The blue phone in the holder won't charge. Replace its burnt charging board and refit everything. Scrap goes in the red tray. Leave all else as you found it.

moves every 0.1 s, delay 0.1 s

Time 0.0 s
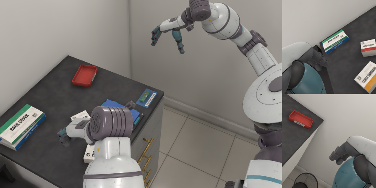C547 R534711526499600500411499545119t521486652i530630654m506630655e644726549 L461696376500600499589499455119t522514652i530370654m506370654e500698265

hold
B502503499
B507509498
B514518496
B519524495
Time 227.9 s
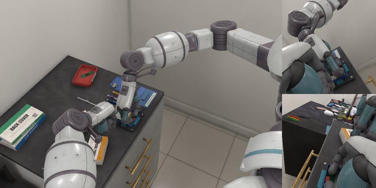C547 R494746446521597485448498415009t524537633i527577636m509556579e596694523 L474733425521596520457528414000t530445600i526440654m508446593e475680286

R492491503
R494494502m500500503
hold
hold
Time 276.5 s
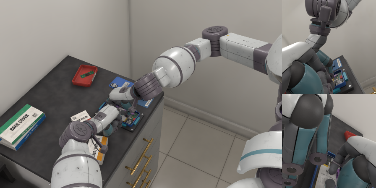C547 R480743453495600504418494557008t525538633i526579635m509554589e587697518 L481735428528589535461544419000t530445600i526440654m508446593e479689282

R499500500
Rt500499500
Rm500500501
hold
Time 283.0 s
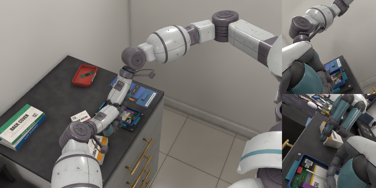C547 R479745453495600493441491420000t525549633i528566636m509556578e596684526 L481735428528589535461544419000t530445600i526440654m508446593e479689282

R500504500t502511494i502489493
Rt502513493i502487492
Rt502511494i502489493
Rt502509496i498491495
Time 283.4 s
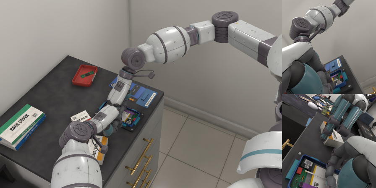C547 R479746453495600493441491420000t524549633i532565635m509556578e596685526 L481735428528589535461544419000t530445600i526440654m508446593e479689281

Rt502508496i497492495
Rt502506497i498493496
Rt501502499i501497498
Rt500500499i503499500
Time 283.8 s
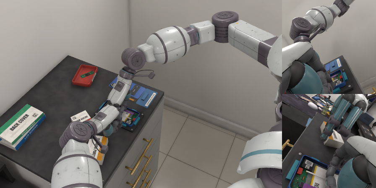C547 R479746453495600493441491420000t525549633i530566636m509556578e596685526 L481735428528589535461544419000t530445600i526440654m508446593e479689281

Rt499499500i502500500
Ri502501500
Rt500498500i501502500
Rt500496500i500506500m500499504
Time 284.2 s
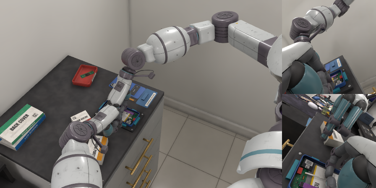C547 R479746453495600493441491420000t524548633i533566636m509556578e596685526 L481735428528589535461544419000t530445600i526440654m508446593e479689281

Rt500493500i497508500m500499507
Rt500495501i496507500m500500507
Ri496504500m500500508
Rm500500507
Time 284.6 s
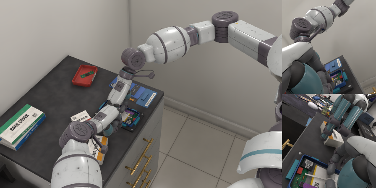C547 R479746453495600493441491420003t524541633i529575636m509555586e596685526 L481735428528589535461544419000t530445600i526440654m508446593e479689281

Ri498500500m500499506
Ri498500500
hold
Rm500500501
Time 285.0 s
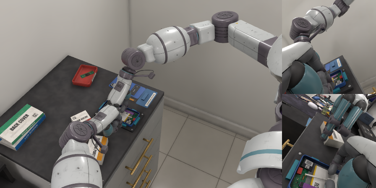C547 R479746453495600493441491420003t524541634i527575636m509554593e596685526 L481735428528589535461544419000t530445600i526440654m508446593e479689281

hold
Rt500501500
Rt500501499
R499501500
R498501501
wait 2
